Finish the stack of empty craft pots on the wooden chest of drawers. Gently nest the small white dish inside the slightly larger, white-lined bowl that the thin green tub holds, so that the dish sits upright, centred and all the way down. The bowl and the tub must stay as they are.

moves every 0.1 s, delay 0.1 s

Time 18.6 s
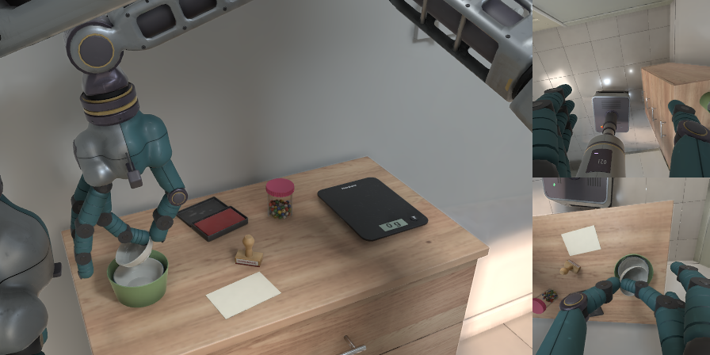C530 R446648452511599504407512465000t500484733i537616735m500511731r463616735e541530475 L442613330500600500475500597202t500620732i537383734m500383734r463383734e544494294

R499506499500501498500
R498513498501501496500
R498518498502500495500e477529496
R499518498502500496500e481533500
R501516499502500498500e487526501
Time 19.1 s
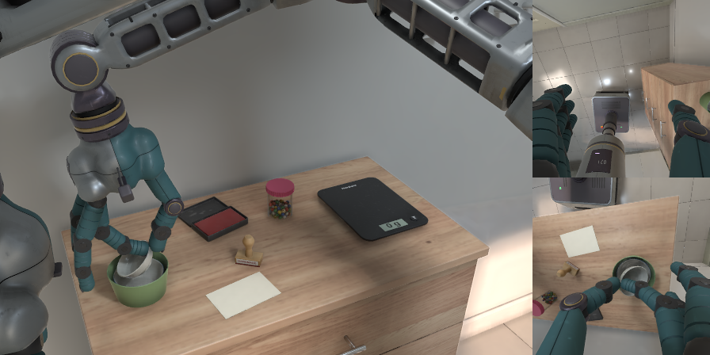C530 R445656452518598505408519466000t500484733i537616735m500511731r463616735e535537474 L441613330500600500476500597202t500620732i537383734m500383734r463383734e544494294

R502511499
R502508498
R501506499
R501504499
hold
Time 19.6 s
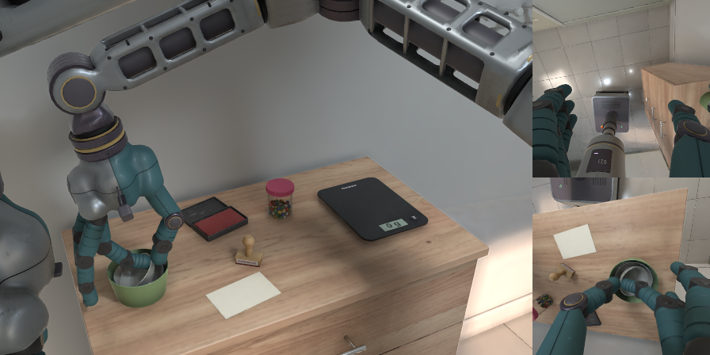C530 R445662452519598507408520466000t500484733i537616735m500511731r463616735e532544475 L442613330500600500475500597202t500620732i537383734m500383734r463383734e544494294

hold
hold
hold
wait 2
Rt500495500m500505499
Rt500493500
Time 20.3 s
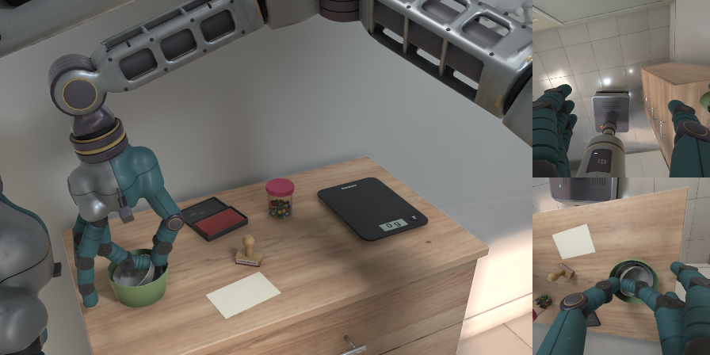C530 R445662452519598507408520466000t500484733i537616735m500511731r463616735e532544475 L442613330500600500475500597202t500620732i537383734m500383734r463383734e544494294

Rt500491500
Rm500505499
R502499500t500496501m500506500
Rt500502501m500506501
Rt500508500m500508501
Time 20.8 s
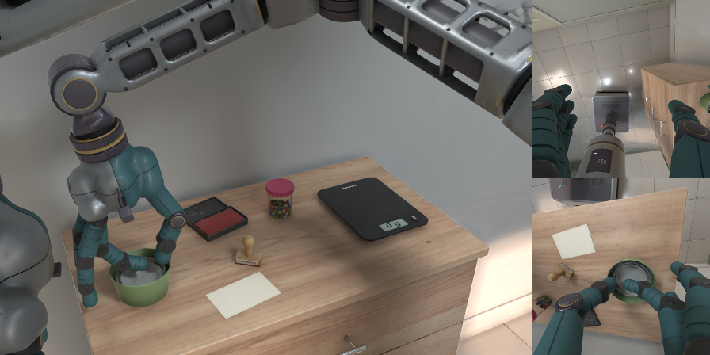C530 R445662452519598507408520466013t500476733i537616735m500517729r463616735e532544475 L442613330500600500476500597202t500620732i537383734m500383734r463383734e544494294

R501498499t500508501m500508502
Rt500507499m500509502
Rt500502499m500510503
Rt500499499m500510503
Rt500498499m500510502
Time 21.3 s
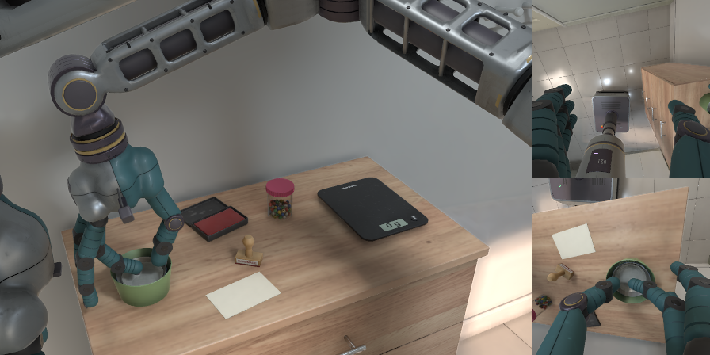C530 R445663452519598507408520466017t500484733i537616735m500529732r463616735e532544475 L442613330500600500476500597202t500620732i537383734m500383734r463383734e544494294

Rm500509501
R502496499m500508501
R502494499m500508500
R502491500m500506500
R503487500
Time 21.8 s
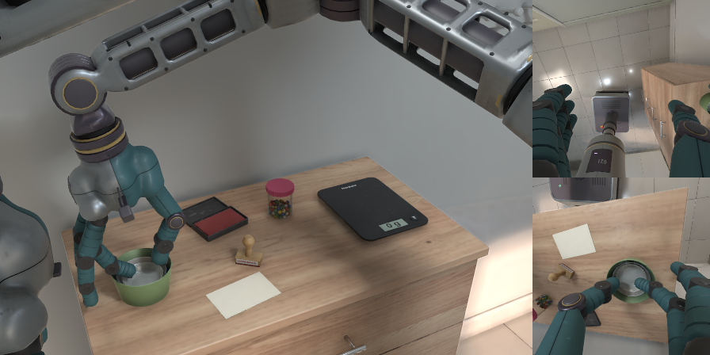C530 R445662452519598507408520466032t500482732i537616735m500543735r463616735e532544475 L442613330500600500476500597202t500620732i537383734m500383734r463383734e544494294

R504481500
R505473500
R505465501
R504459500
R504462501
